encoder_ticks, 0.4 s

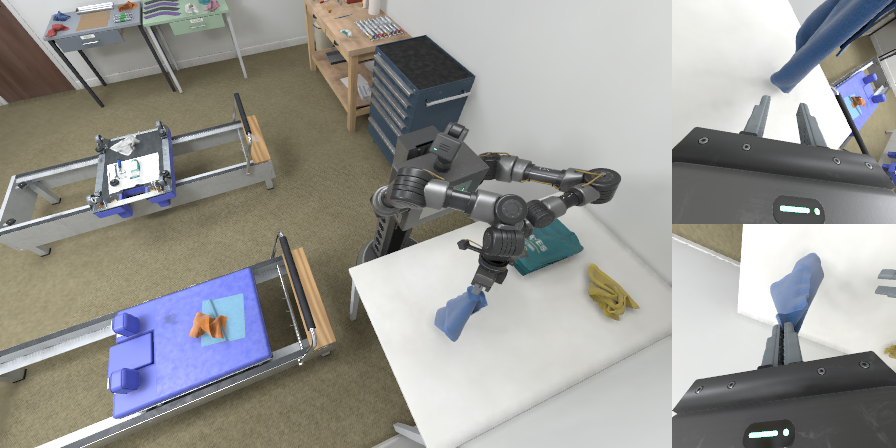R joints 154 13 -129 86 -77 48 117, 526 -209 1260, 22 -8 -97, -50 84 -18, 4. L joints 114 28 -105 133 -36 -21 -25, 458 -4 1042, 36 -67 -64, -67 -67 32, 38. Torso joints 674. Base. Camera 637 -698 2081, -51 20 -84, 39 92 -2
3796,2199,585,3028,1170,2595,3383,4,3346,2366,859,3562,1633,1812,1767,38,674,0,0,2048

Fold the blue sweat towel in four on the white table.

3797,2190,566,3026,1182,2599,3475,2,3277,2371,886,3574,1697,1725,1543,35,674,0,0,2048
